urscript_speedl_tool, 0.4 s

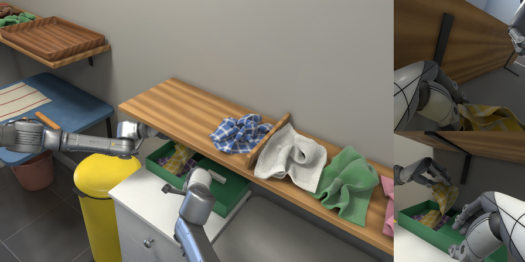R 22 744 693, -27 85 45, 43 -31 85, 24, tips 15 30 134, 26 71 135, 7 71 135, -11 44 71. L 14 696 893, 94 35 5, -35 90 27, 0, tips 17 -41 135, 25 -55 136, 9 -53 136, -11 -46 60. Base. Camera 1637, 4 60 80, 100 -7 0

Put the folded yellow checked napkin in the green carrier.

speedl(in_tool([0.000, 0.000, 0.000, 0.00, 0.00, 0.00]), a=5) # right
rq_move(195) # right
set_thumb([0.000, 0.000, 0.000]) # right
set_index([0.000, 0.000, 0.000]) # right
set_middle([0.000, 0.000, 0.000]) # right
set_ring([0.000, 0.000, 0.000]) # right
speedl(in_tool([0.012, 0.031, 0.028, -0.28, 0.02, 0.25]), a=5) # left
rq_move(255) # left
set_thumb([0.000, 0.000, 0.000]) # left
set_index([0.000, 0.000, 0.000]) # left
set_middle([0.000, 0.000, 0.000]) # left
set_ring([0.000, 0.000, 0.000]) # left
set_base([0.000, 0.000, 0.000])
